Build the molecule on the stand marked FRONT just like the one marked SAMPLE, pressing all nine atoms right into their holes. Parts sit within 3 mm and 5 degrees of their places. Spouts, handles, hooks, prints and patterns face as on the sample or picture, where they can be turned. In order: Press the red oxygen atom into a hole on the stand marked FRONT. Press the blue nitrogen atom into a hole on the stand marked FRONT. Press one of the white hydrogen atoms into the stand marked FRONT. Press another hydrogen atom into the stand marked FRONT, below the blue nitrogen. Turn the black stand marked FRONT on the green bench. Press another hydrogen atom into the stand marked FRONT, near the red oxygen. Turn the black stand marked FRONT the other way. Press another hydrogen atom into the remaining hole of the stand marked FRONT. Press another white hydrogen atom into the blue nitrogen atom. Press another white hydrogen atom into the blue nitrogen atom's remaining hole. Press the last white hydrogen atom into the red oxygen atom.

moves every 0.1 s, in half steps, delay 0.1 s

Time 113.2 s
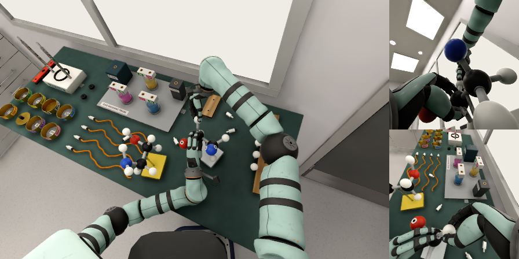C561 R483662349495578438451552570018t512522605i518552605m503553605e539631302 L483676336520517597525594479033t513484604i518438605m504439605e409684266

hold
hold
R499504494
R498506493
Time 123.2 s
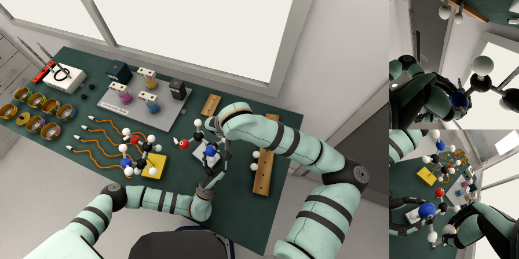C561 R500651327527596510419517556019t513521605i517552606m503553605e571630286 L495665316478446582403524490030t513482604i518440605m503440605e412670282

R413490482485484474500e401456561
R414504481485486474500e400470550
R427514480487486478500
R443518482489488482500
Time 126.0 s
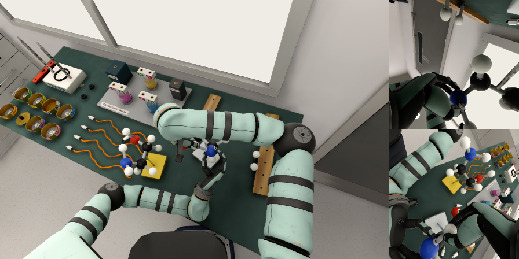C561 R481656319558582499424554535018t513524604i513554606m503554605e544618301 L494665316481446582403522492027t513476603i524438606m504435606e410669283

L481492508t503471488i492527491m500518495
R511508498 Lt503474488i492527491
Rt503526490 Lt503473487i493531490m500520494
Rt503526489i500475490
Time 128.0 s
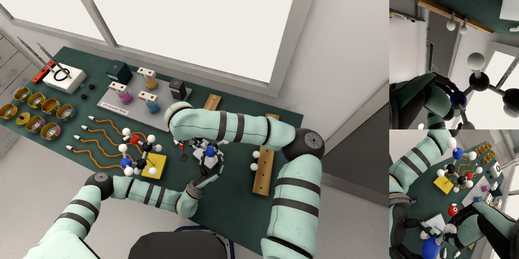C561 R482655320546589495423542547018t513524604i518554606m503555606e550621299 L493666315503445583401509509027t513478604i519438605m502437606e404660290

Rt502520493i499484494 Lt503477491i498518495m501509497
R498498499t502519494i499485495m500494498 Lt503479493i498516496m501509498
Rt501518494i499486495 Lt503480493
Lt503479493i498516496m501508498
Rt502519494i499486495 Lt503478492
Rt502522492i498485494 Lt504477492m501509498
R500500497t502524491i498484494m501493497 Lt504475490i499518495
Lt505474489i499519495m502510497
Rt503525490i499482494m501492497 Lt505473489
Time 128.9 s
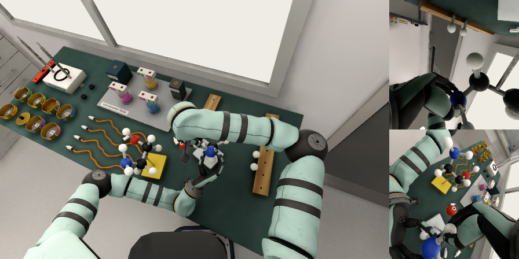C561 R483655320544590495423541549018t512524604i518554606m503555606e552621299 L493666315506445583401507511028t513478603i518438606m502437606e402658291

Rt503526489i498482493
Li499520494m501511497
R499498502497502500500t503524491 L499498502497502500500
R498498506496504499500 L497496500496506499500m501510497
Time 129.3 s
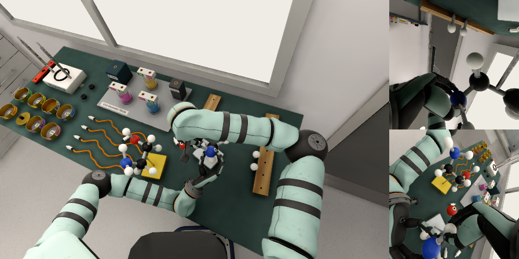C561 R483655320544590495423541549018t512524603i518554606m503555606e552621299 L493666315506445583401507511028t513478603i518438606m503437606e402658291

R498500506496504499500 L496496502496506499500i498519495
Rt503522492i500482494 Lt505474490
R501498498500502500500i500483494m500492497 L500498500
Rt502521492m500493497
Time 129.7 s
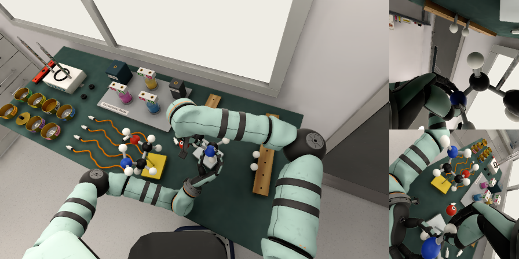C561 R482655321544589491425543550018t512524604i517554606m503555606e551621299 L493666316508447584401508515028t514478603i518438606m502437606e401657292

R500498497t502520493i499484495
Le492516491
Rt502522491i499483494 L500498500498500499500e479544472
Le471562456
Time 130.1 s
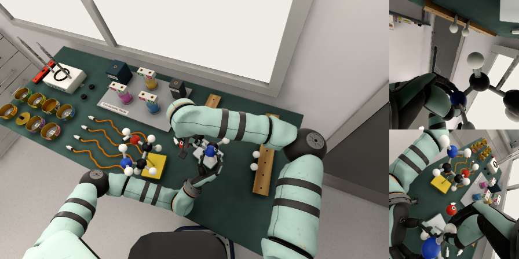C561 R483655321544589491425543550018t512524604i518554606m503555606e551621299 L493666316508447584401507514028t514478603i518438606m502437606e400658291

Rt502521492i499484494 Le474566445
Rt503523491i499483494 Le480568440
Le487566435
Rt503525490m501492497 Le494550445
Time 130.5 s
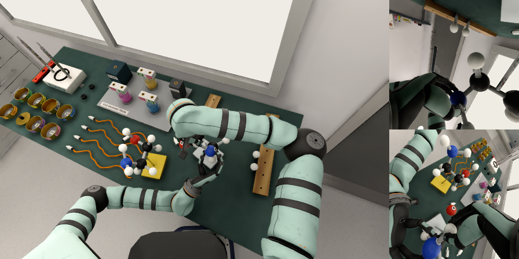C561 R483655321544589491425543550018t512524603i518554606m503555606e551621299 L493666316508447585401508514028t514478603i518438606m502437606e395672280

hold
hold
Rt503524491
Lt505475490i498518495m501509498
Rt502519494i499486496m501494498 Lt504479493i499515497m501507499
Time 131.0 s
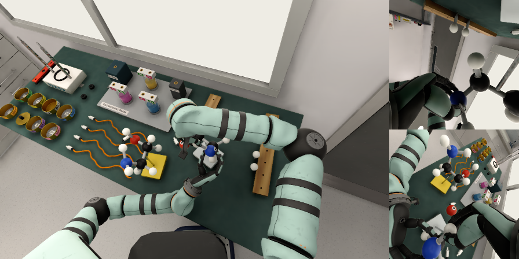C561 R483655321544589491425543550018t512524603i518554606m503555606e551621299 L493666316508447585401508514028t514478603i518438606m502437606e394679273

Rt501507498i499495498m500498499 Lt502492498i499506499m501503499
Rt500499500i500501500m500501500 Lt500501500i501500500m500500499
Rt500499500i500501500m500501500 Lt500501500i500499500m500499500
Rt500498500i500501500m500502500 Lt500502500i500498500m500498500
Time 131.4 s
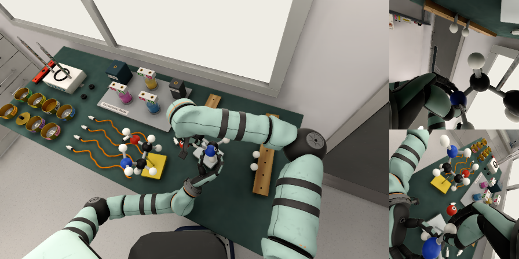C561 R483655321544589491425543550021t512523604i518556606m503556606e551621299 L493666316508447585401508514031t514479604i518436606m502436606e394679273

Rt500498500i500502500m500502500 Lt500502500i500498500m500498500
Rt500495500i500506499m500505500 Lt500506500i500496500m500495500
Rt500489501i499512499m500509500 Lt500512500i500491499m501491499
Rt500488501i499512499m500511500 Li500493499m501493499
Rt500492500 Li499496499m501497499
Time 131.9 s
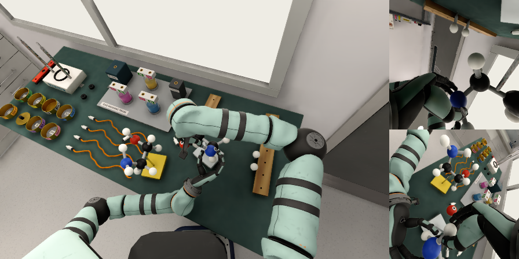C561 R483655321544589491425543550040t512513604i518566606m503565606e551621299 L493666316508447585401508514049t513489604i518428605m503427605e394679273

Ri500503500 Lt499504501
hold
Rt501499500
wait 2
R496492499 L499500492
R493484500 L496504485502500501500
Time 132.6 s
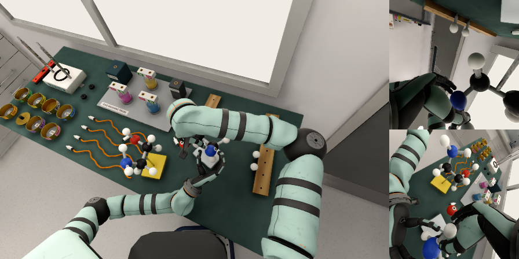C561 R483655321544589491425543550048t513509604i518569606m503570606e551621299 L493666316508447585401508514053t513493605i517428605m503427605e394679273

R487470500 L496514472505498504500
R484458501502502501500 L494520461508494509500
R497462500502504504500 L491516468512488517500
R514474501502504507500 L492508481516484525500
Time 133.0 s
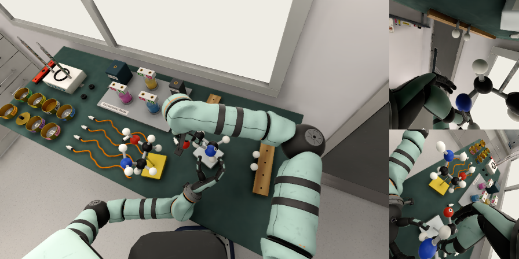C561 R480649322543590491425542551048t513509604i518569606m503570606e549615300 L492669310508444582401502511053t513493605i517428605m503427605e393681269

R527486500502506507500 L494502491520484527500
R532490501504506505500 L495500496521484528500
R532494501504506505500 L493498500521482528500
R530496500502506507500 L493498500520482527500
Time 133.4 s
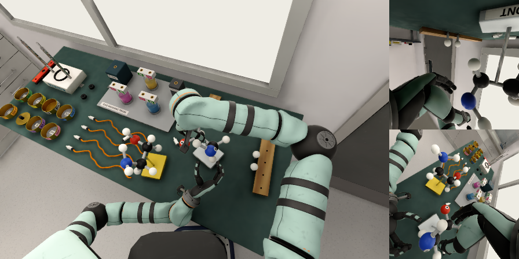C561 R485646322539592491425538555048t513509604i518569606m503570606e554615297 L491670308511435576401483500053t513493605i517428605m503427605e392681269

R530496497502506507500e533516482 L493496500520482527500
R531498498502506504500e530518483 L491496498521482526500
R533500500502506504500 L491496498521482526500
R530502500504506505500 L492496501520482527500
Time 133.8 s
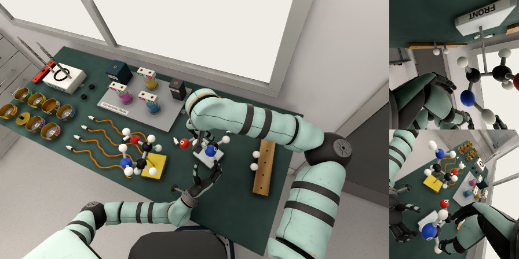C561 R493646323534594491426532559048t513509604i518569606m503570606e564618292 L490670308516426565409463480053t513493605i517428605m503427605e391680270

R530504500504506505500 L492496501520482527500
R530506500502504507500 L492496501520484527500
R530508500502504507500 L492496501520484527500
R533510500504506505500 L494494501522482527500
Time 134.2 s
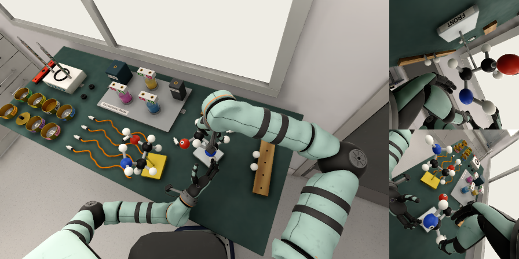C561 R500648323529595492427527563048t513509604i518569606m503570606e571622287 L488669308524421556423449462053t513493605i517428605m503427605e389680270

R531512498502506507500 L494494501522482527500
R530514500502506507500 L494496501520482527500
R530516500502506504500 L493496502520482527500
R530518500504506505500 L493494502521484526500e499492512
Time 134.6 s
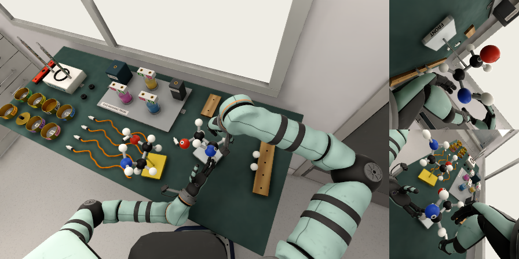C561 R506651324524597493429523566048t513509604i518569606m503570606e576624282 L488669309533419548438443446053t513493605i517428605m503427605e389679271

R530522500502504507500 L493496502521484526500
R531524498502504507500 L493496502520482527500
R530526500504506505500e521530468 L493494502520482527500
R530528500504506505500 L495494504521482526500
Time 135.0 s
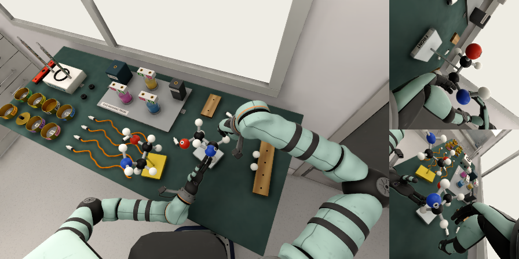C561 R513656324519598494430518569048t513509604i518569606m503570606e582629275 L487669309544420541459442430053t513493605i517428605m503427605e389678273

R530530500502506507500 L495496504521482526500
R530530500502504507500 L495496504520484527500
R530534500504504505500 L495494504521484528500
R530536500504506505500 L496494505522482527500
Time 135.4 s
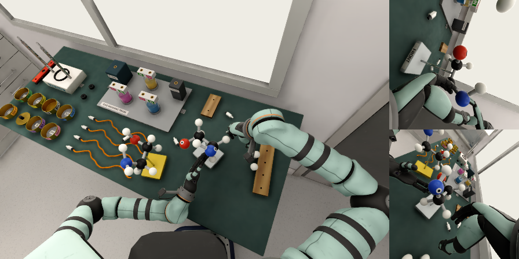C561 R521664325513599495432512573048t513509604i518569606m503570606e587636265 L487668311557425534483448416053t513493605i517428605m503427605e389676275

R530538500502506507500 L496496505521482526500e506488512
R530538500502504507500 L496496505521484526500
R528540499504504505500 L498496506521484526500
R528542499504504505500e506532465 L496496505520482527500
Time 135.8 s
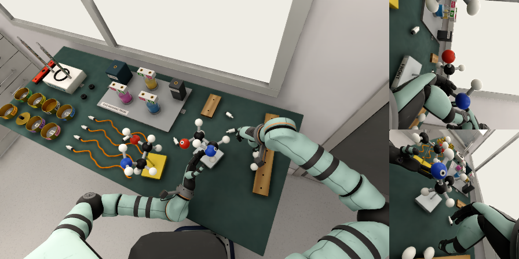C561 R528674325508600497435507575048t513509604i518569606m503570606e590641256 L487668312567433531504462408053t513493605i517428605m503427605e390674277

R528542499502504507500e502534467 L496494505520482527500
R527544500502504507500 L498494506521484526500
R524544501504504505500 L499494504521484526500
R521544498504504505500 L499494504518486523500
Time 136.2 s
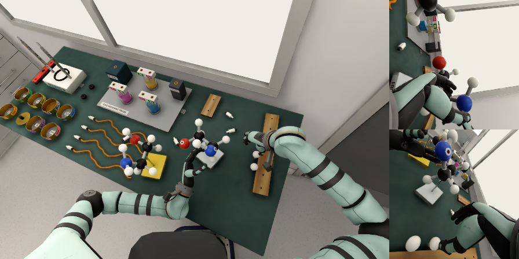C561 R533682326503600498436503577048t513509604i518569606m503570606e590646251 L487668313575441530520477405053t513493605i517428605m503427605e391673278

R514536498502504504500 L500494503514490515500
R507528498 L502494501507494508500
R500518497 L500494500502496504500
R498508499
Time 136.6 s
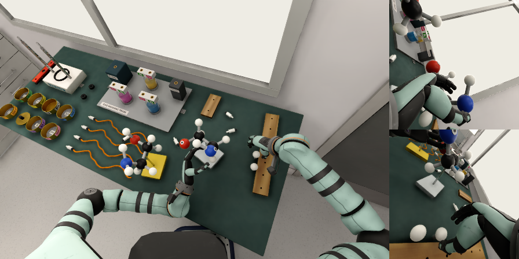C561 R537692326500600500438500579048t513509604i518569606m503570606e590652246 L488668315580449531531490405053t513493605i517428605m503427605e392672280

hold
L500496497
R497496498
hold
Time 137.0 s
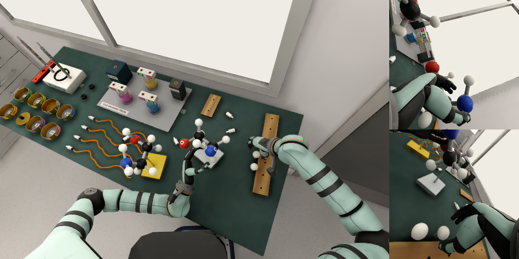C561 R537693326500600500438500579048t513509604i518569606m503570606e590652246 L488667315580449532531490405053t513493605i517428605m503427605e392672280

hold
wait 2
R497494498
hold
hold
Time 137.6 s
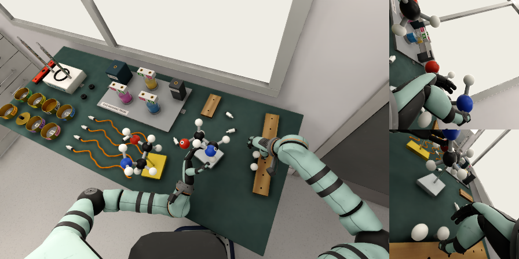C561 R537693326500600500438500579048t513509604i518569606m503570606e590652246 L488667315580449532531490405053t513493605i517428605m503427605e392672280

hold
R500512497t500506500i500496499m501494499 L508492503t500496499i500506500m500505500
R501524498 L518486509
R501524498i500495500 L520484507t500496500
R498518499t500504500i500495500m500495500 L515488504t500495500i500505500m500505500
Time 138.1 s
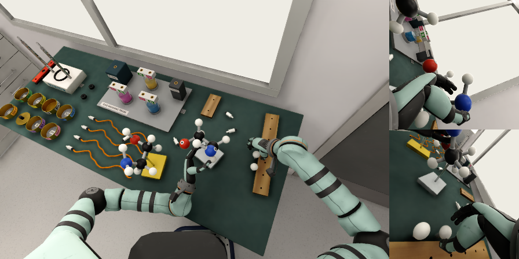C561 R537696326500600500438500579041t513513604i518567605m504566605e589654245 L490666316580449532531490405047t513491604i517431605m503431605e394672280

R497508498t500504500m500496500 L507492500501500498500i500505500m500505500
Ri500495500m500496500 L500494500t500496500
Rt500504500i500496500m500495500 Lt500496500i500504500m500505500
Ri500496500 Lt500496500i500504500m500504500
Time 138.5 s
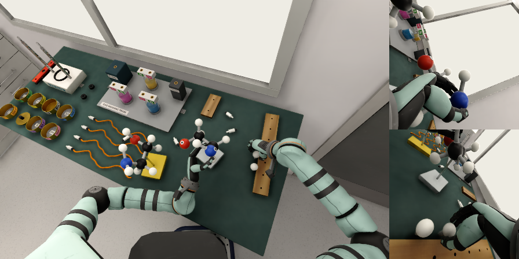C561 R537698326500600500438500579032t513517604i518562605m504561605e588655245 L492665317580448531531490405037t513486604i517437605m503436605e396671281

Rt500504500i500496500m500496500 Lt500496500i500504500m500504500
Rt500504500i500496500m500495500 Lt500498500i500501500m501500500
Ri500496500 Lt500492499i500504500m500502500
Rt500499500i500496500m499500500 Lt501486497i500508498m500503499
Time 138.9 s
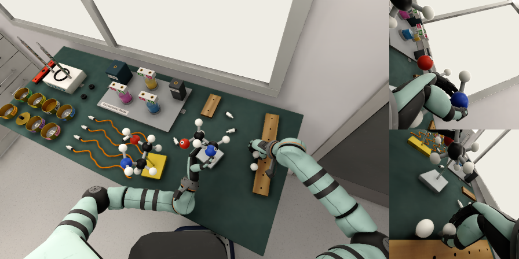C561 R537698326500600500438500579024t513520604i518557605m504556605e588655245 L492665317580448531531490405033t513484605i517439605m503439605e396671281

Rt500503500i500499500m500499500 Lt501484497i500510498m500505499
Rt500510498i500496499m500498499 Lt502483496i500511497m500507498
R498496499t501516496i499493498m500495498
R498490499t501512497i499494498m500496498
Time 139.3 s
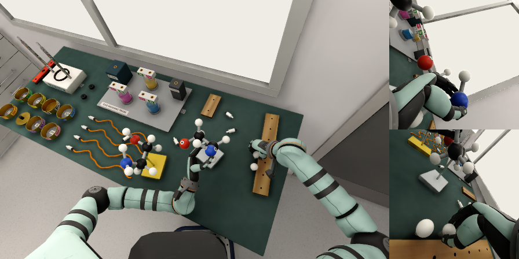C561 R537698326500600500438500579021t513522605i518555605m503555605e588655245 L492665317580448531531490405030t513482604i518440605m503439605e396671281

R497480498502500501500t501511497i499492498m500495498
R492462497501500508500i500492498
R486448495500498517500e506488499
R479438494499496524500e504492498
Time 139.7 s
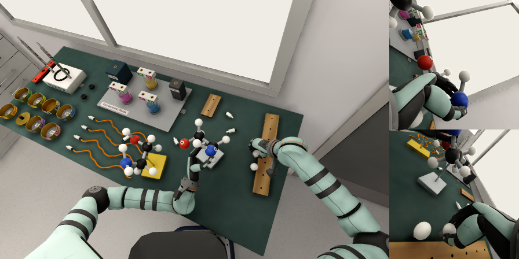C561 R536694326498600500438498579020t513522604i517555605m503555605e589653245 L492665317580448531531490405030t513482604i518440605m503439605e396671281

R472436494500494530500t501512497
R469438492499494534500t501514496i499491497m501495498
R469440492501494536500t501515496i499490497m501494499
R472442491501492536500t501516495
